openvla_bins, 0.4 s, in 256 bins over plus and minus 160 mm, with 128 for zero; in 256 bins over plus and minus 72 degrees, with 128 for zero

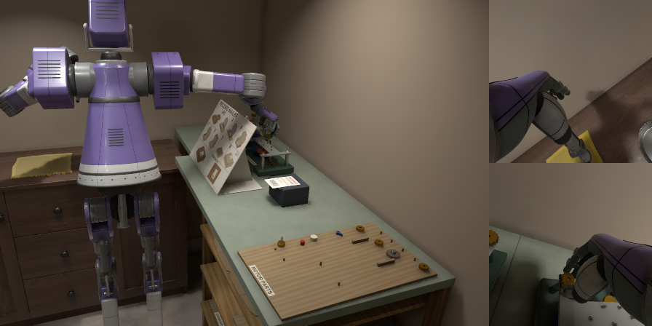R 112 -138 1895, -5 92 40, 100 6 -1, 19, tips 15 30 124, 24 64 125, 6 64 124, -10 42 57. L -763 -305 1848, -4 92 39, 27 39 -88, 96, tips 15 12 123, 21 -106 124, 4 -106 125, -13 -107 122. Base. Camera 725, 4 -92 -39

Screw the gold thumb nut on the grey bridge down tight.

128 128 128 125 199 159 11 128 128 128 128 128 128 128 128 128 128 129 127 128 128 128 128 128 128 255 128 128 128 128 128 128 128 128 128 128 128 128 128 128 128
